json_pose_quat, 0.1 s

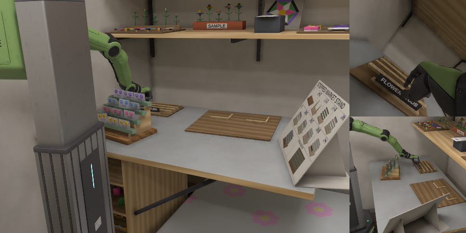R -106 -812 59, -18 -35 -92, -21 -90 38, 0, tips 20 36 124, 21 60 125, 6 34 78, -10 33 67. Base. Camera -697 947 559, 23 -93 -30, -97 -23 -3
{"arm": {"position": [-0.106, -0.812, 0.059], "rotation": [0.187, 0.972, -0.122, -0.068], "gripper": 0.000, "thumb": [0.020, 0.036, 0.124], "index": [0.021, 0.060, 0.125], "middle": [0.006, 0.034, 0.078], "ring": [-0.010, 0.033, 0.067]}, "base": [0.000, 0.000, 0.000]}

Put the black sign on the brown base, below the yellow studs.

{"arm": {"position": [-0.106, -0.812, 0.058], "rotation": [0.188, 0.972, -0.121, -0.067]}}
